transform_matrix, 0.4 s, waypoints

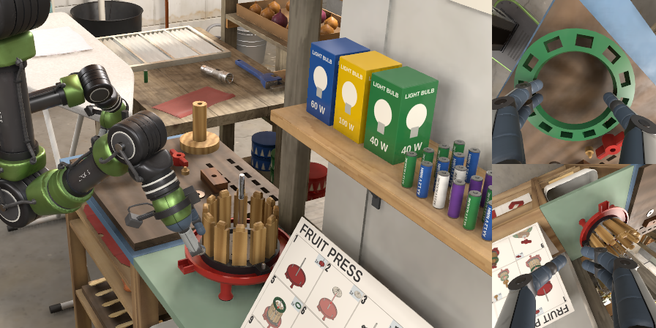R 330 -478 1032, 48 22 -85, 13 94 31, 22, tips 0 -20 145, 12 19 147, -12 19 146. L 398 237 863, 0 0 -100, 79 62 0, 91, tips 0 54 147, 12 -54 148, -12 -55 147. Base. Camera -115 -1528 1773, 41 79 -46, 90 -44 3
right matrix: -0.870 0.128 0.476 0.330 0.257 0.942 0.218 -0.478 -0.420 0.312 -0.852 1.032; gripper: 0.022; thumb: 0.000 -0.020 0.145; index: 0.012 0.019 0.147; middle: -0.012 0.019 0.146
left matrix: -0.619 0.785 0.001 0.398 0.785 0.619 -0.003 0.237 -0.003 -0.001 -1.000 0.863; gripper: 0.091; thumb: 0.000 0.054 0.147; index: 0.012 -0.054 0.148; middle: -0.012 -0.055 0.147
base: 0.000 0.000 0.000

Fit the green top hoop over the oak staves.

right matrix: -0.870 0.128 0.476 0.330 0.257 0.941 0.218 -0.478 -0.420 0.312 -0.852 1.032; index: 0.012 0.018 0.147; middle: -0.012 0.018 0.146
left matrix: -0.619 0.785 0.001 0.399 0.785 0.619 -0.002 0.237 -0.002 -0.001 -1.000 0.865; gripper: 0.126; thumb: 0.000 0.081 0.138; index: 0.012 -0.079 0.140; middle: -0.012 -0.072 0.143
